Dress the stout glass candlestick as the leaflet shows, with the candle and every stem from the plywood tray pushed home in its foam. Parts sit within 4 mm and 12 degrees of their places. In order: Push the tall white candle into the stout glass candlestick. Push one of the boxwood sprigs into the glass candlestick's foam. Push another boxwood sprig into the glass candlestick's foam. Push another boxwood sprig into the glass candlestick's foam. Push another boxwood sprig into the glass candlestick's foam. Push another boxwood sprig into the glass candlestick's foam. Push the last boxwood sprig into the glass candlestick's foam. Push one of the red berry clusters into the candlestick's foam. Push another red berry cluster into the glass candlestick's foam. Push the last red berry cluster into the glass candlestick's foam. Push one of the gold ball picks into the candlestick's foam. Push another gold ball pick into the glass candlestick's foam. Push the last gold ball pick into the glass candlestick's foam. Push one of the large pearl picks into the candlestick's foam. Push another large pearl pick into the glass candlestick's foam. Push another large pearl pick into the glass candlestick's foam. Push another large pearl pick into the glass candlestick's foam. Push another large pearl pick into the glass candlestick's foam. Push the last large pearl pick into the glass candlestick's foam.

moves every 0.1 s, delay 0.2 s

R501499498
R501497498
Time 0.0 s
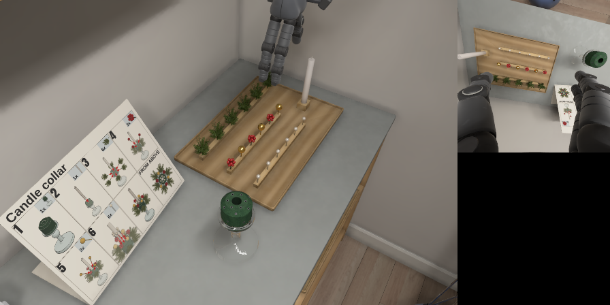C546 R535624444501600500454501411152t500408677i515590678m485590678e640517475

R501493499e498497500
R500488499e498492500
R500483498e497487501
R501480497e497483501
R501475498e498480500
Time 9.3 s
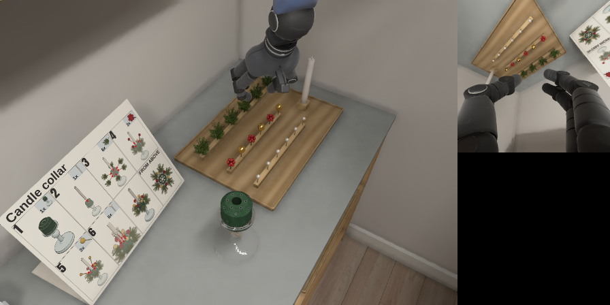C546 R522640432488589544402495483041t500465676i515529677m485529677e627515417

R526529540512514499500e483515501
R527530540512514498500
R527529541512513498500
R527529541513511498500e477521500
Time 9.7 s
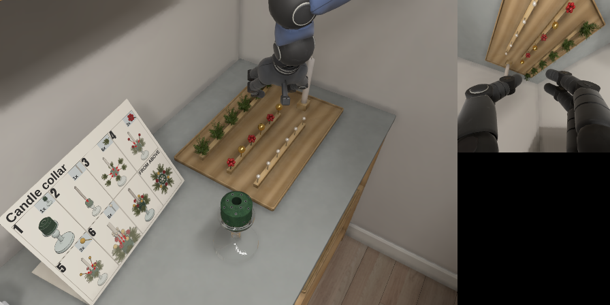C546 R534653450500580560400498504044t500466677i515532678m485532678e623521417

R528529542513511497500
R528529542512510497500
R529530543511509497500e479529499
R529529544511508497500e480528497
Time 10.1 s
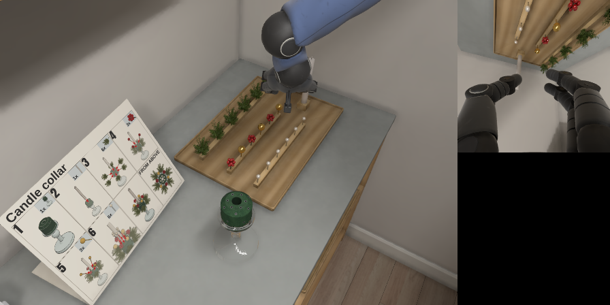C546 R547666469515569571402500521045t500465677i515533678m485533678e614529418

R528528545510506497500
R526526542508505498500e500540502
R523522538507504499500e515545504
R519517529504502499500e520538504
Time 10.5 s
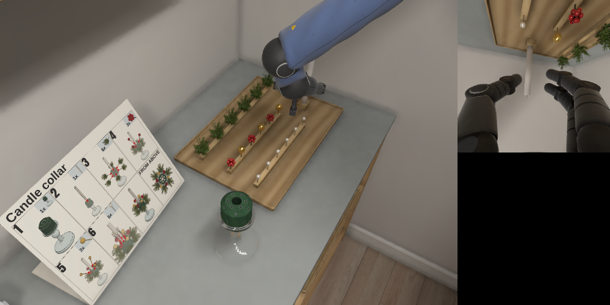C546 R560679489526557578405501531045t500465677i515533678m485533678e607541417

R513510520e517525502
R505504509501499500500
hold
R498498498
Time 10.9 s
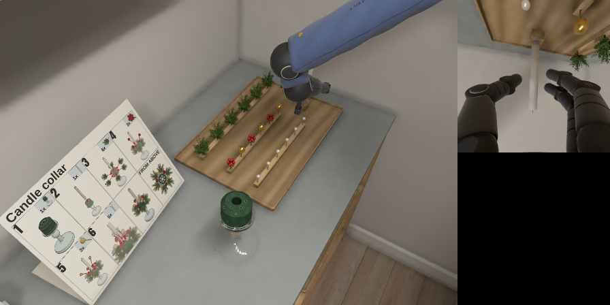C546 R568686501529553579406501534045t500465677i515533678m485533678e614555419

hold
hold
hold
R501497498
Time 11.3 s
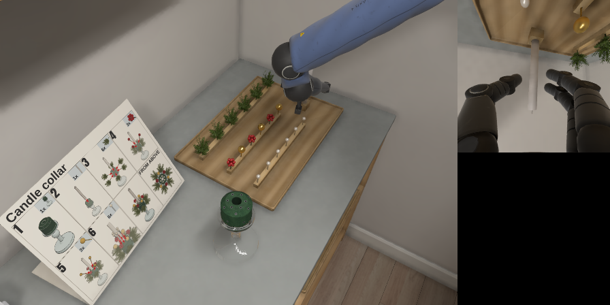C546 R567686501529553580406500534045t500465677i515533678m485533678e615556419

R501496497
hold
hold
R500498498
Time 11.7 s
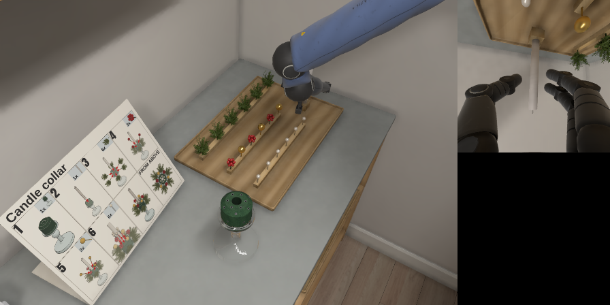C546 R567686501529553580406500534045t500465677i515533678m485533678e615556419

hold
R501499499
R502502503e501508500
R504506508e505514500
R506510514e507518500
R507511517e508521499
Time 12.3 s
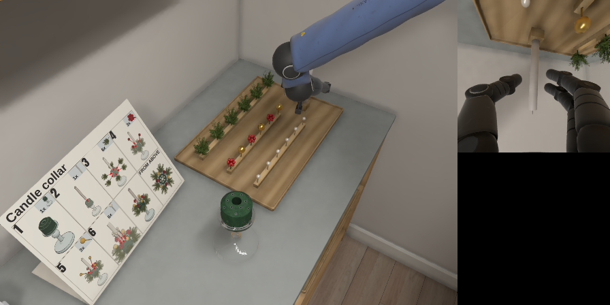C546 R567687501529553580406500534045t500465677i515533678m485533678e616557419

R507509517e512519500
R506506512501499501500e509516499
R504503506e506512499
R502500502e503509499
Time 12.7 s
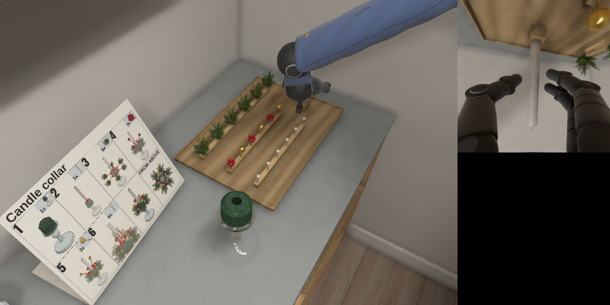C546 R570692508529553580406501534045t500465677i515533678m485533678e620564419

hold
hold
hold
Rt500504500i500497500m500497500
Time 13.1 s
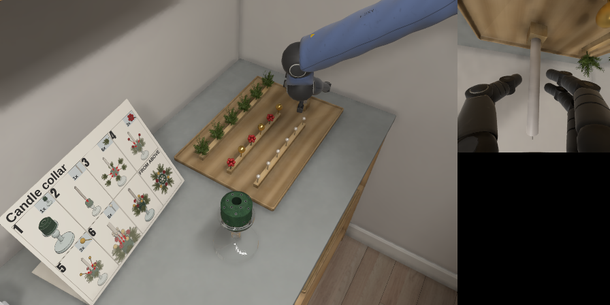C546 R571694511528553580406500533045t500465677i515533678m485533678e622566419

Rt500505500i500495500m500495500
Rt500506500
Rt500506500i500495500m500495500
Rt500505500i500495500m500495500
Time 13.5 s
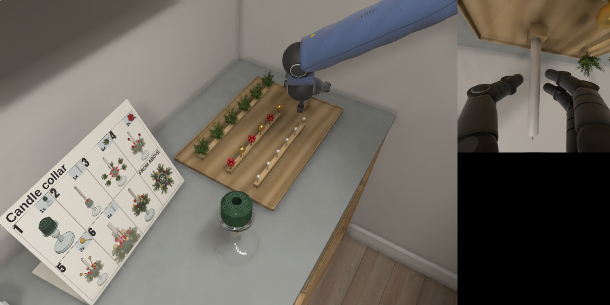C546 R571694511528553580406500533038t500469677i515530678m485530678e623566419

Rt500505500i500495500m500495500
Rt500505500i500495500m500495500
Rt500505500i500495500m500495500
Rt500505500i500495500m500495500
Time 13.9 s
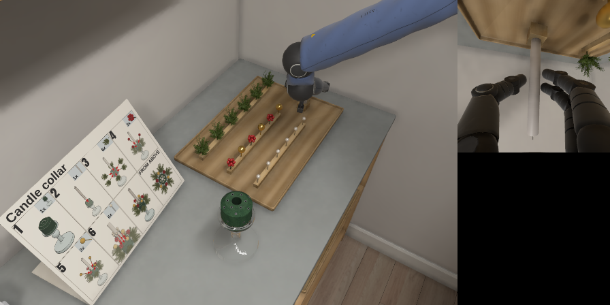C546 R571694511528553580406500533027t500475677i515524678m485524678e623566419

Rt500505500i500495500m500495500
Rt500505500i500495500m500495500
Rt500500499i500500499m500495500
Rt500502499i500498499m500499500
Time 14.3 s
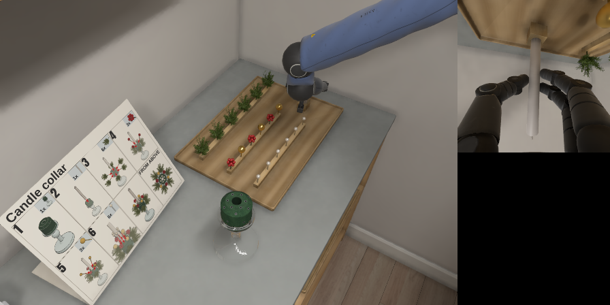C546 R571694511528553580406500533017t500480677i515520678m485519678e623566419

Rt500511496i500492497m500494497
Rt500521491i500484494m500487494
Rt500528486i500478491m500480491
Rt500526487i500477491
R500496498
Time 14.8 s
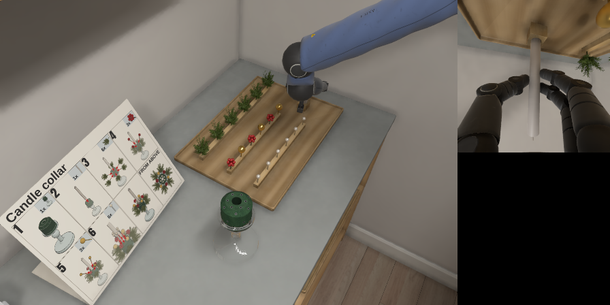C546 R571694511528553580406500533013t500482676i515520678m485517678e623566419

R501494498t500524488
R501491499
R501488499
R500484498
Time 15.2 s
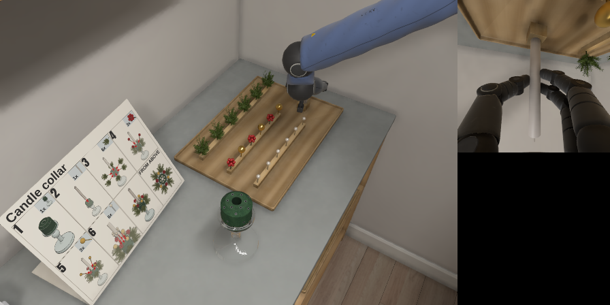C546 R571693510528553580406500533012t500484676i515520678m485516677e623566419

R500481498
R500480498
R501480499
R501483499
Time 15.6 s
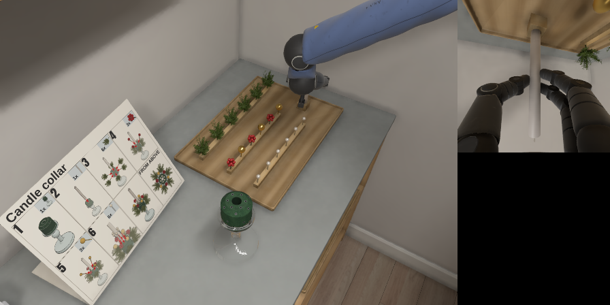C546 R571688510528553580406499533012t500483676i515519678m485516677e626563419

R500488498
R500493498
hold
hold
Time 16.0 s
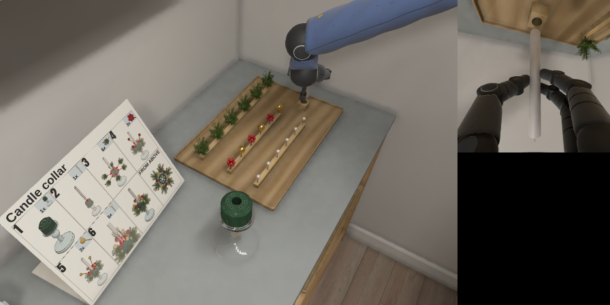C546 R571681510528553580406500533012t500483676i515519678m485516677e629560420

hold
hold
hold
R500497498
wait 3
R497493492499500500500
R493488484498499500500e495495499
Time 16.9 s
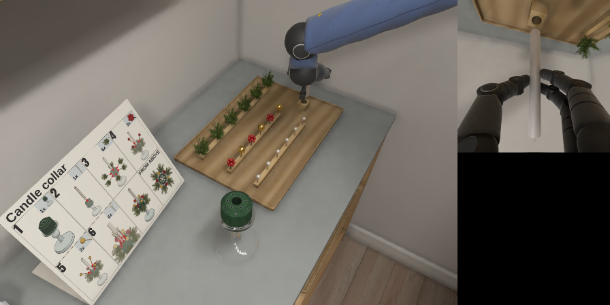C546 R571681510528553580406500533012t500483676i515519678m485516677e629560420

R488484476496497498500
R484483469493495497500
R481482462488492495500
R480480459485489494500
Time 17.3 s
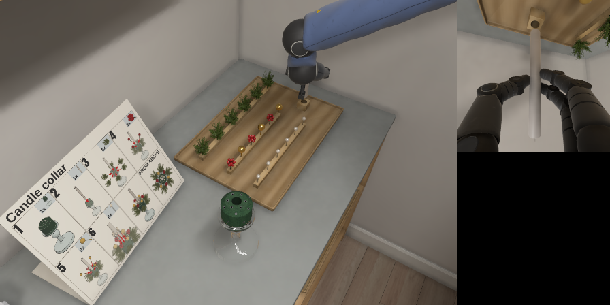C546 R568677505527555579405502531012t500483676i515519678m485516677e629557420

R479480458483487493500e508484502
R480481459482484493500e511484501
R480483460481482494500e515486502
R482484461481480495500e519489500
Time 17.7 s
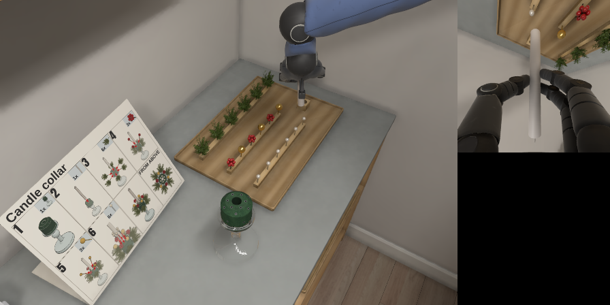C546 R558671489520569570402514514012t500484676i515519678m485516677e634551420

R482484463481479496500
R484485464482477496500
R484485465483475497500
R484486465483474499500
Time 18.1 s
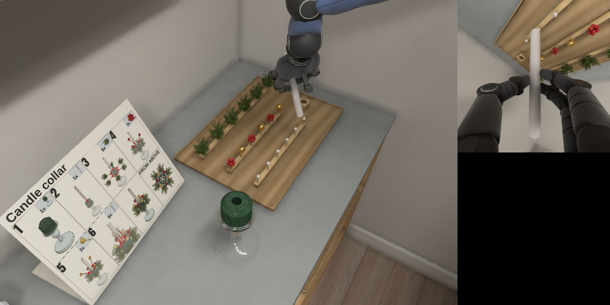C546 R550665472508584553404521481012t500484676i515519678m485516677e642546420

R485487466484474500500e517497499
R485487468485473502500e515496499
R486488467486472503500
R486489467486471505500
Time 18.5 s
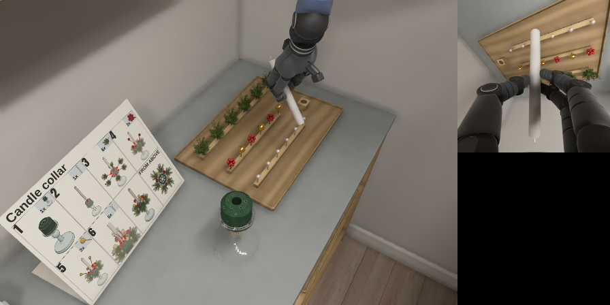C546 R542660458494595532419514444012t500484676i515519678m485516677e650544420

R486488468487471506500
R487489469488471507500
R486489469489470509500
R487490468490470510500t500523489i500477490e505500499
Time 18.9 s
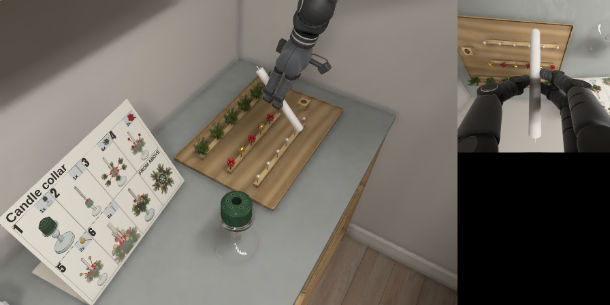C546 R535656444480598508448496414012t500484676i515519678m485516677e656543419

R487490468491471511500
R486490467492472512500
R486491467492472513500
R486491466492472514500
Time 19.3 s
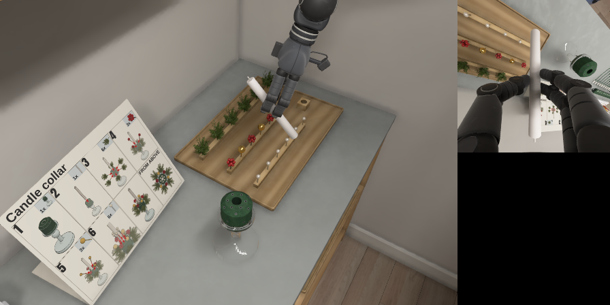C546 R529653430469594483490479403012t500483676i515519678m485516677e658543419

R486490466493473515500
R486491465493474516500
R486492463494475517500e488503500
R486492462494476518500e487502502
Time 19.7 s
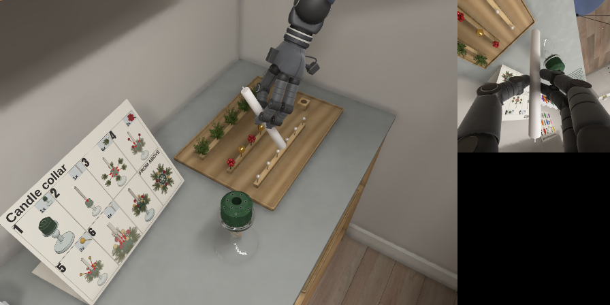C546 R522649416463584460533472410012t500483676i515519678m485516677e657544419

R486491461494478518500
R485491459495479518500
R485492457495481517500
R485492457495483516500
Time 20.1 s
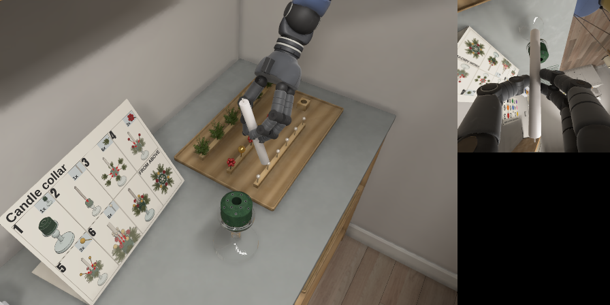C546 R516646400461571441568478430012t500483676i515519678m485516677e652545420

R487494461496487513500
R490496468497491509500
R495500479498495505500
R497502488499498503500t500521491i500478491m500483493
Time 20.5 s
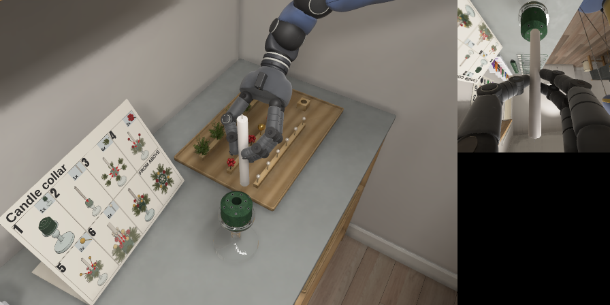C546 R509643383464559428586492450012t500483676i515519678m485516677e646548420

R499501494t500516494i500483494m500487495
hold
hold
hold
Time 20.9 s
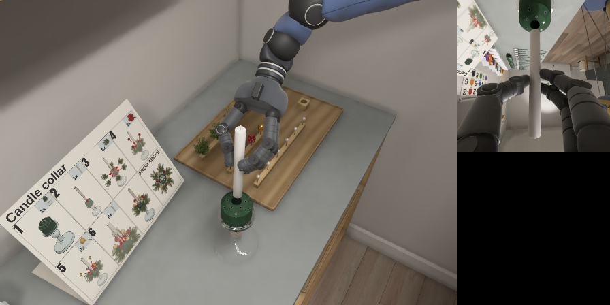C546 R507644377464556425589496455012t500483676i515519678m485516677e644550420

hold
hold
R500499499
hold
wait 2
